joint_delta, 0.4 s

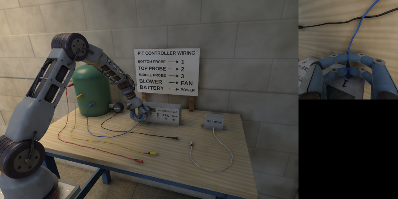R joints 12 37 96 -31 47 -80, 875 -217 32, -1 -38 -93, 1 93 -38, 0, tips 18 -7 131, 18 6 130, -18 10 129, -18 -11 129. Torso joints 350. Base. Camera -8 -601 556, 87 33 -38, 33 -94 -6

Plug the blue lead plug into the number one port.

R500500500500499500523t500488500i500515500m500510502r500490502
